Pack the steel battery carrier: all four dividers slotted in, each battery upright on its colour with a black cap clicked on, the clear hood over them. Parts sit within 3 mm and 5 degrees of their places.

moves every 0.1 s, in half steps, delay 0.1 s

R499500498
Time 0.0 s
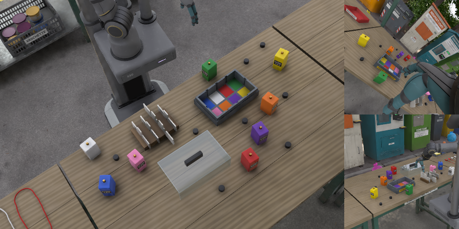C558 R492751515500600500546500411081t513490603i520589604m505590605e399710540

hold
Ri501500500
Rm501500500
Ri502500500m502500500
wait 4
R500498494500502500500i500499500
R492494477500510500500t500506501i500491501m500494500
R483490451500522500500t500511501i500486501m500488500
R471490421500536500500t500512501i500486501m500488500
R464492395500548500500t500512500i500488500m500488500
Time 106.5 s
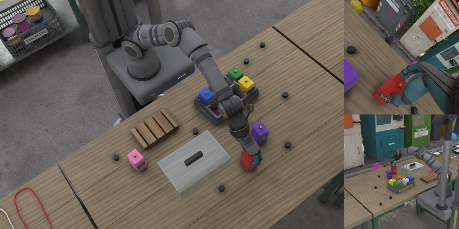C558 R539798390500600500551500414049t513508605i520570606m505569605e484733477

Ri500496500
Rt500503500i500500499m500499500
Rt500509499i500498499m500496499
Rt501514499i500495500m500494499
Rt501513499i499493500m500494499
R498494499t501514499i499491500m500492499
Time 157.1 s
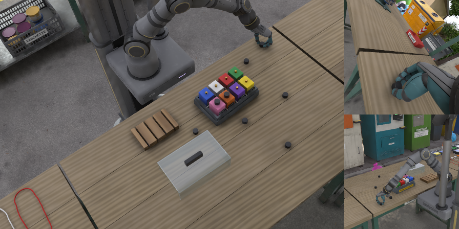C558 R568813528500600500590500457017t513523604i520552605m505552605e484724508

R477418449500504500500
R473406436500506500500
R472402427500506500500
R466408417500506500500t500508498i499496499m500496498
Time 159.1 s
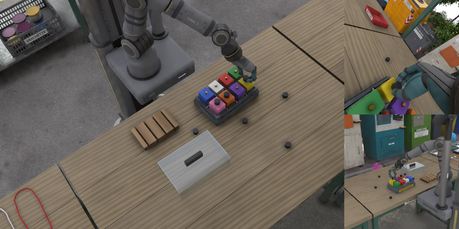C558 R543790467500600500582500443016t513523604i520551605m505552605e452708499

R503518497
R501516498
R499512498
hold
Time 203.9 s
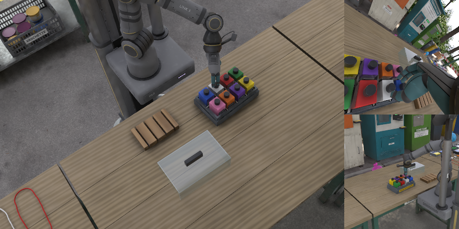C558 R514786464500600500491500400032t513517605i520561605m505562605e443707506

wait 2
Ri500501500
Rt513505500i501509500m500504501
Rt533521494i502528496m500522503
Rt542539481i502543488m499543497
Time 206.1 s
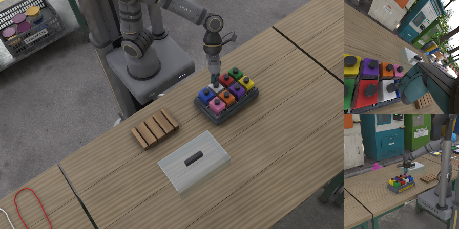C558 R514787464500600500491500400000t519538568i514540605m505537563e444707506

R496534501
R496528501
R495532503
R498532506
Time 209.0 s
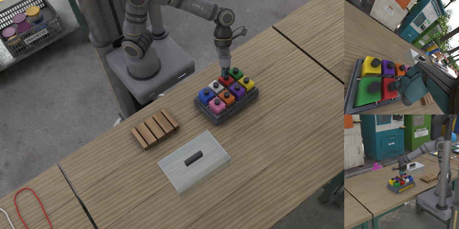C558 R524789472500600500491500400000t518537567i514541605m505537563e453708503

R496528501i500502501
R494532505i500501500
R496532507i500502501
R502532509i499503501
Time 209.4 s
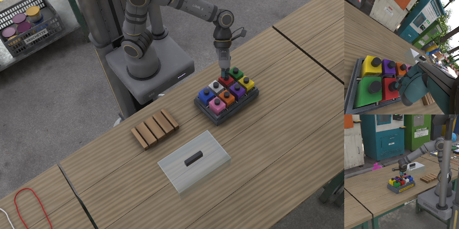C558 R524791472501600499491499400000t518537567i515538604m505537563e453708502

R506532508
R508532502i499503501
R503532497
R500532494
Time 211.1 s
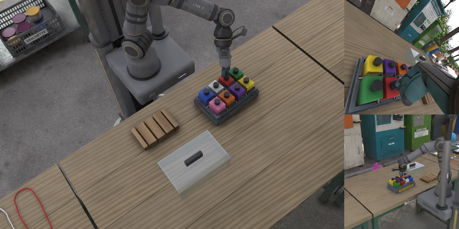C558 R525789473500600499491499400000t518537567i514543605m505537563e453708503

R547484531i500498499
R548506529i501496499
R535518521
R518522510i500498500
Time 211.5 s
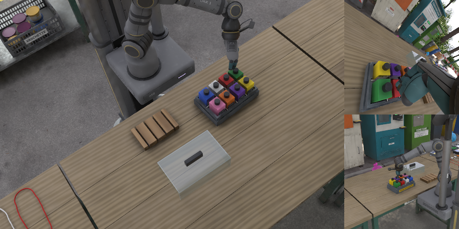C558 R532787478500600500491499400000t518537567i514542605m505537563e458710502

R507522504
R500522500
R498524499
R496528501i500499500
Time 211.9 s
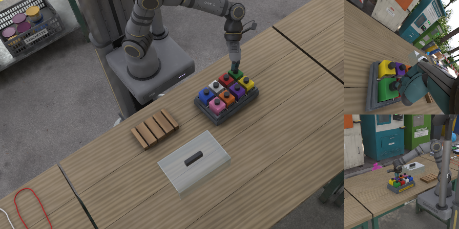C558 R534790479500600499491499400000t518537567i515540604m505537563e462711501

R493534504
R496532507
R499530510i499504501
R504530507
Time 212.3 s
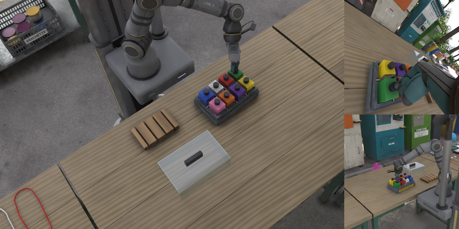C558 R534791479502600499491499400000t518537567i515536603m505537563e462711501

R506530502
R503530497i499504501
R497530495
R496530499
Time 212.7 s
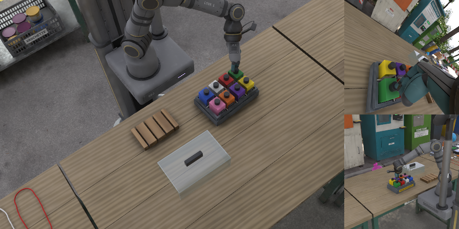C558 R534791479501600499491499400000t518536568i515536603m505537563e463711500

R496530505i499506502
hold
Ri499507503
Ri499507503
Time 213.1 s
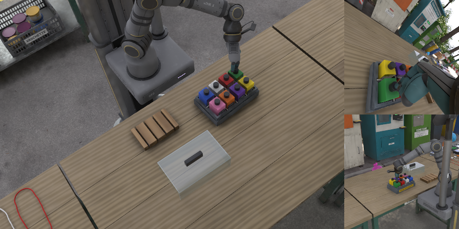C558 R534791479502600499491499400000t518536568i515537603m505537563e462711501

hold
Ri498509503
R499528504i498508503
R499516504i498509503
R499502502i498511503
R504484493i498510503
R513470477i498509502
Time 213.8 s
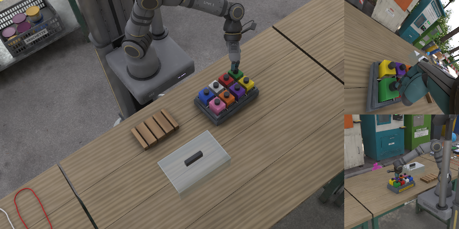C558 R534790479501600499491499400000t518537567i515539604m505537563e462711501

R531470451i499503501
R545484434i501496499
R544506436i501495499
R531518451i501495499
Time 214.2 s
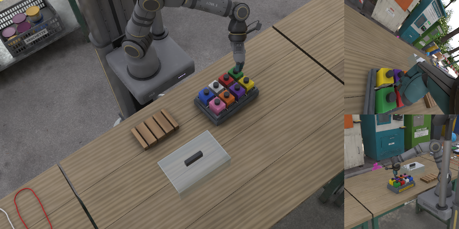C558 R538786473500600500491500400000t518537567i514545606m505537563e464712499

R516522475
R505520491
R501522498
R498524501
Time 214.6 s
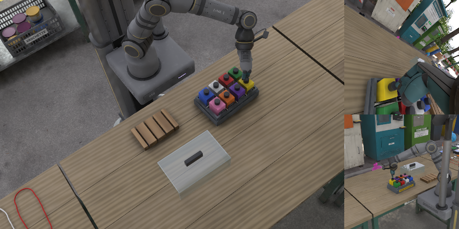C558 R543789467500600500491500400000t518537567i515540605m505537563e469714496

R495528503i500499500
R494534505
R496532507i499502501
R501532511i499502501
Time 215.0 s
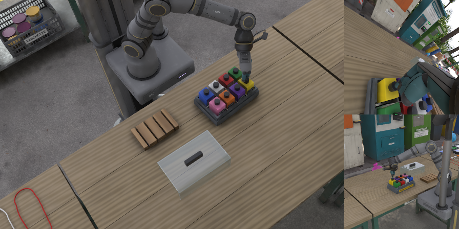C558 R542791467501600499491499400000t518537567i515537604m505537563e469714496

R504532507
R507532504i499503501
R502532499i499503501
R499532498
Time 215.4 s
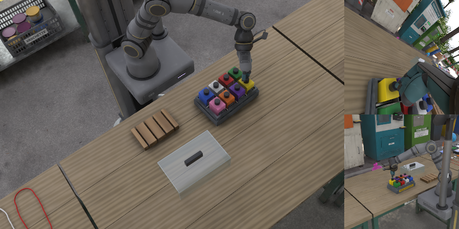C558 R543791467502600498491498400000t518537568i515538604m505537563e470715496

R498532501i499506502
R498530506
hold
R500530508i498508503
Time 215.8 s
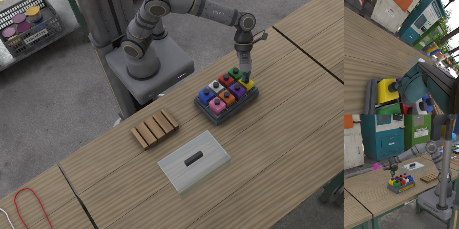C558 R542791467502600499491499400000t518537568i515536603m505537563e469715496

Ri499507502
Ri498508503
Ri498509503
R498528506
R498516506i498509503
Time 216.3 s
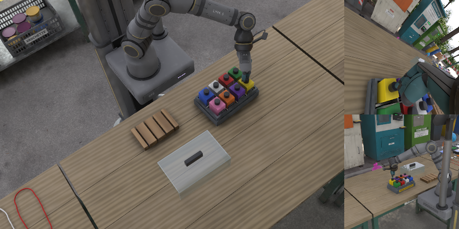C558 R543791467502600498491499400000t518537567i515537604m505537563e469714496

R497502503i498509503
R490484497i498509503
R481470486
R464470468i499503501
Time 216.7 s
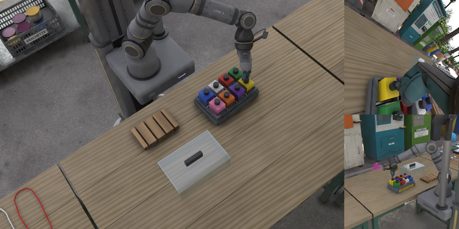C558 R542790468500600499491499400000t518537567i514543606m505537563e469714496

R452484457i501496499
R454504457i501495499
R468516468
R484522483i500497499
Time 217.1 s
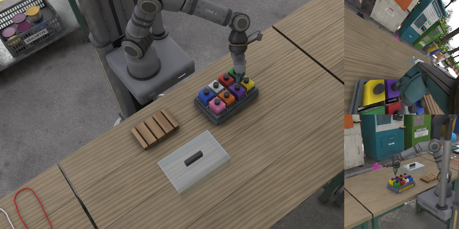C558 R535787461500600500491500400000t518537567i514543605m505537563e462711497

R492522491
R496524499
R498524501
R497528503
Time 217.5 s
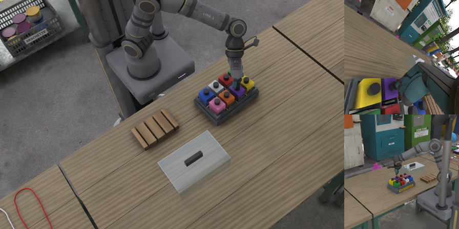C558 R533790459500600499491499400000t518537567i514540604m505537563e462711497

R494532505
R498532508
R501532511i500502501
R506532508
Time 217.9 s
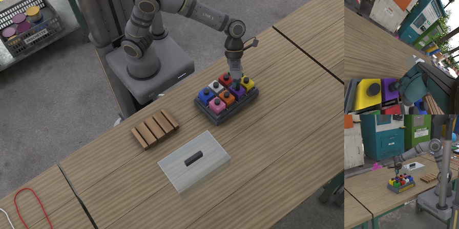C558 R533791459501600498491499400000t518537567i515538604m505537563e462711497

R507532504i499503501
R504532499
R501532498i499503501
R499532502
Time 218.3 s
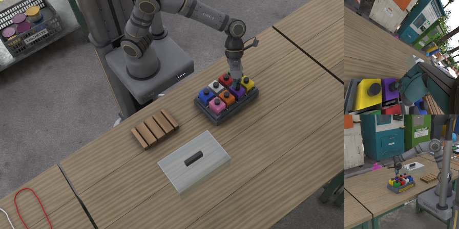C558 R533791459501600498491498400000t518537567i515538604m505537563e463712497

R500532508
Ri499506502
Ri499506502
Ri499506502
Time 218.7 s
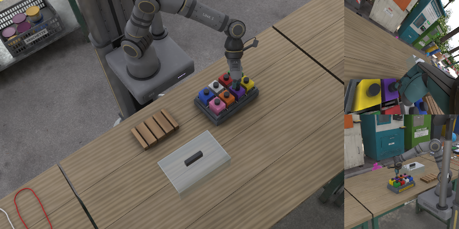C558 R533791459502600498491499400000t518537567i515537604m505537563e462711497

hold
Ri499506502
R498530506
R498516506i499507502
R499502504i499508502
R490484497
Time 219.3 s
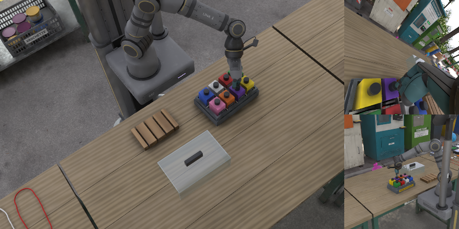C558 R533790460501600499491499400000t518537567i515540604m505537563e462711497

R479468485i499507502
R459468469i499503501
R446482459i500499500
R449504460i500496499
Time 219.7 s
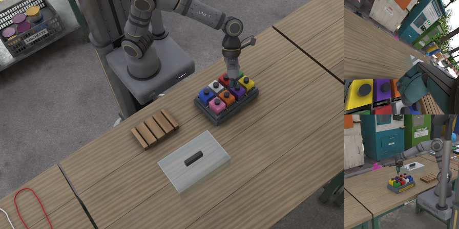C558 R529786457500600500491500400000t518537567i514545606m505537563e458710498

R461518470
R480522482
R492522493i500499500
R499522498
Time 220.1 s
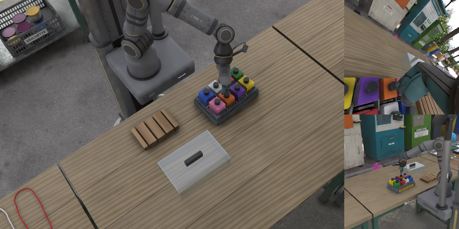C558 R523788452500600500491500400000t518537567i514541605m505537563e454709499

R499526502
R498526501
R494532505
R498532506
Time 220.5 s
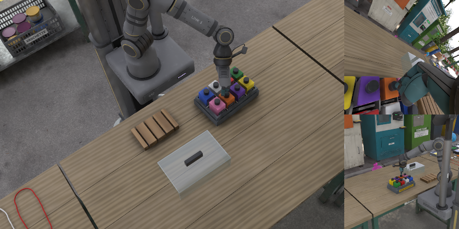C558 R522791452501600499491499400000t518537567i515538604m505537563e455709499

R502532509
R507530506i499504501
R508532502
R505532497
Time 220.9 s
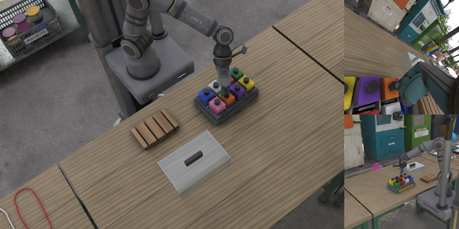C558 R523791452501600498491498400000t518537567i515538604m505537563e455709499

R499532498i499503501
R495530503i499506503
R495528509i498508504
R498528512i498509504
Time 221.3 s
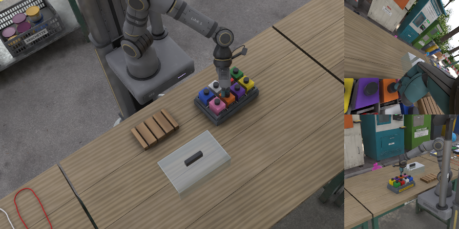C558 R522791451502600499491499400000t518537567i516534602m505537563e455709498

Ri499509503
Ri498509503
hold
Ri499508502
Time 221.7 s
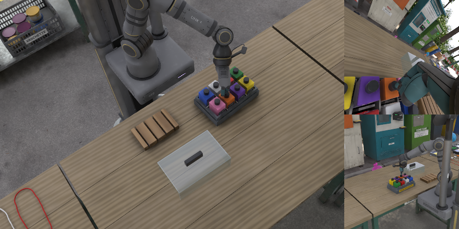C558 R522791452502600498491499400000t518537567i515538604m505537563e455709499

Ri499509502
R499528504
R499516502
R499500502
R493482496i498509502
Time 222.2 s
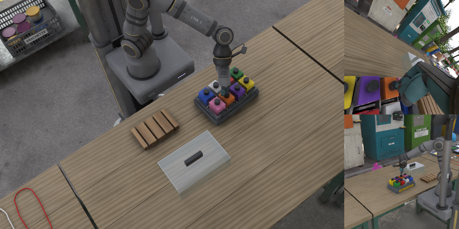C558 R522791452501600499491499400000t518537568i515539604m505537563e455709499

R483468487i498509502
R465468469i499503501
R454482457i500498499
R456504460i501496499
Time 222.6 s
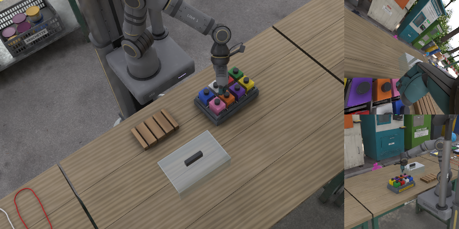C558 R519786449500600500491500400000t518537567i514544606m505537563e451708500

R467518469
R484522485
R494522492
R498524499
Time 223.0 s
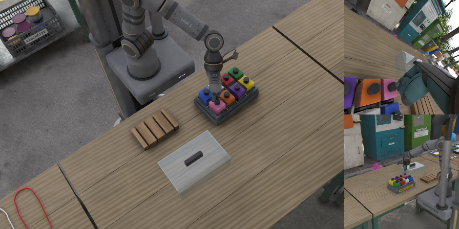C558 R514789445500600500491500400000t518537567i515540605m505537563e449708501

R498526501
R497526503
R494532505
R498532506i499502501
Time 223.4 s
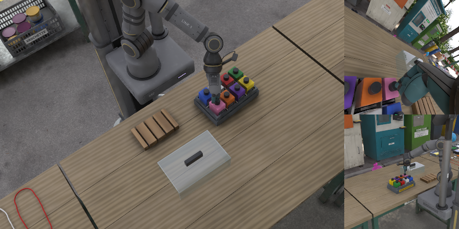C558 R513791444501600499491499400000t518537567i515538604m505537563e450708500

R502530509
R505530506
R506530502
R503530497
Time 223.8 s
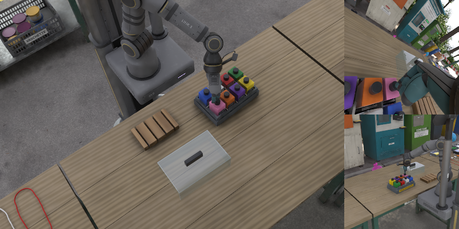C558 R514791445501600498491498400000t518537567i515539604m505537563e450708500

R499530496
R498530499i499505501
R498528506i498507502
R498528508
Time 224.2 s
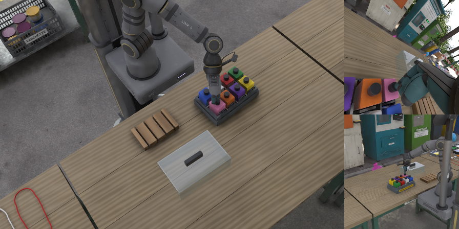C558 R513791444501600498491499400000t518536568i515536603m505537563e450708500

Ri498509503
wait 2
Ri499506502
R499528504i498507502
R499516504
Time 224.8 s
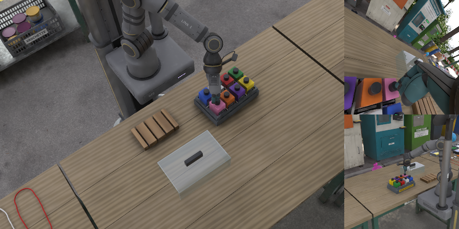C558 R514791444502600498491498400000t518537568i515538604m505537563e450708500

R496502505i498508502
R490484512
R479470521
R465468540i499503501
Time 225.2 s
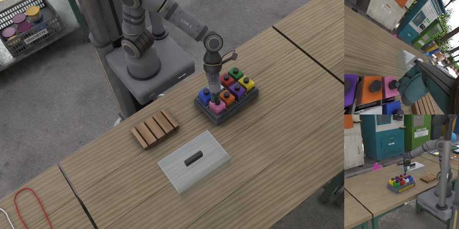C558 R513789446500600499491499400000t518537567i514542605m505537563e449708501

R450484556i500499500
R453504553i500498499
R465518540
R482522518
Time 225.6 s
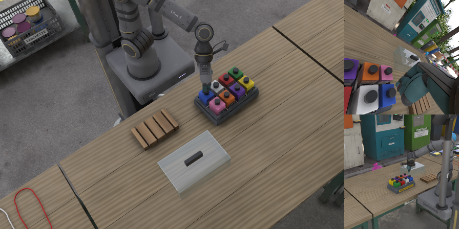C558 R505787455500600499491499400000t518537567i514541605m505537563e439707508

R494522507
R498522499
R500526500
R498528501i499503501
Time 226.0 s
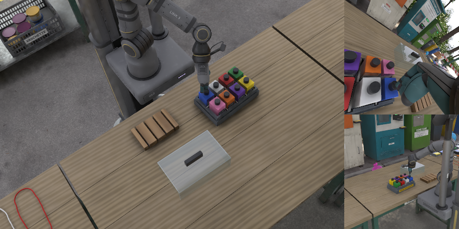C558 R504790456500600499491499400000t518537567i514540604m505537563e439707509

R494532505
R498532508i499504502
R502532509
R505532506i499503501
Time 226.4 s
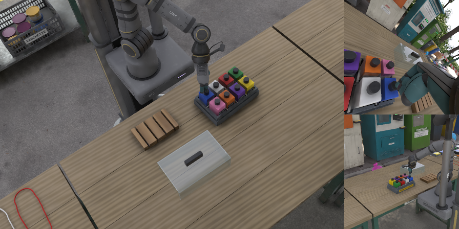C558 R504790456502600498491498400000t518537567i515539604m505537563e439707509

R506532500i500501500
R504532495i500499500
R500532494i500502501
R496532501i499505502
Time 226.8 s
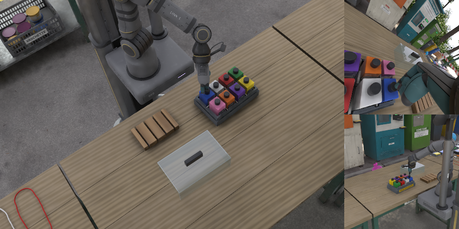C558 R504791456501600498491499400000t518537567i516534602m505537563e439707508

R495530509i499507503
Ri499508503
Ri498509503
Ri498510503
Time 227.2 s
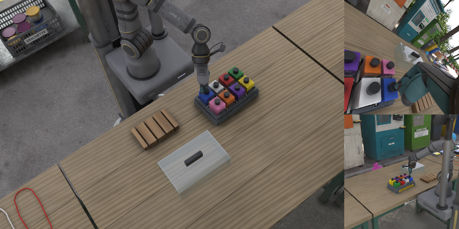C558 R504791456502600499491499400000t518536568i515536603m505537563e439707508

Ri498510503
Ri498511503
R499530502
R499528502i498511503
R499516502
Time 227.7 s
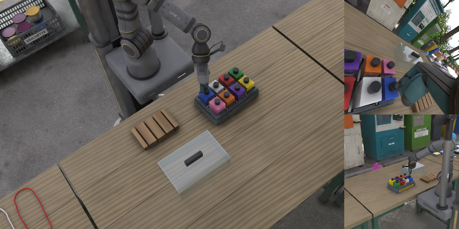C558 R504791457502600499491499400000t518536568i515537603m505537563e439707508

R499500502i498512503
R498482499
R499462498i498509502
R499446498i500502501
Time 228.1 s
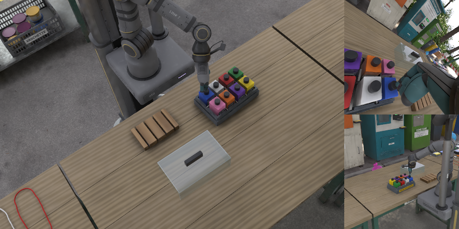C558 R504789457500600500491500400000t518537567i514544606m505537563e438707509

R501442498i500497499
R501460498
R501480498i501497499
hold
